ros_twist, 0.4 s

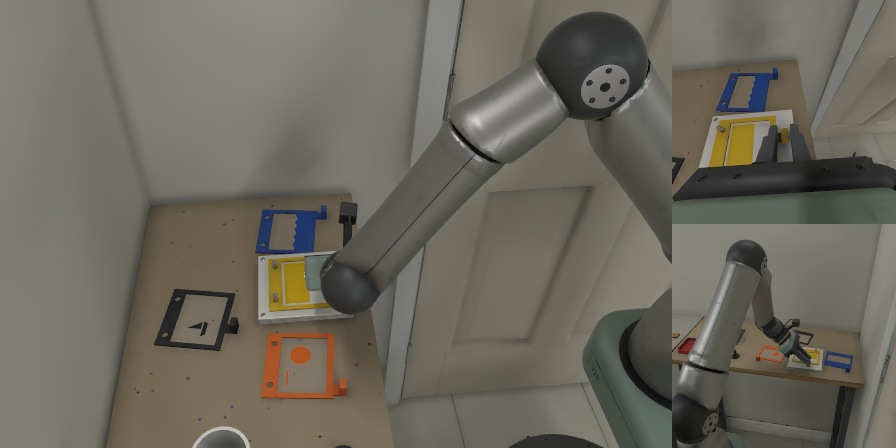R 506 -228 47, -1 -75 -67, -100 1 0, 17. Base. Camera 578 414 773, -7 -71 -70, -99 10 0

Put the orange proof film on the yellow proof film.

twist: {linear: {x: 0.000, y: 0.062, z: 0.074}, angular: {x: 0.02, y: 0.00, z: 0.32}}
gripper: {position: 0.017}
cmd_vel: {linear: {x: 0.000, y: 0.000}, angular: {z: 0.000}}
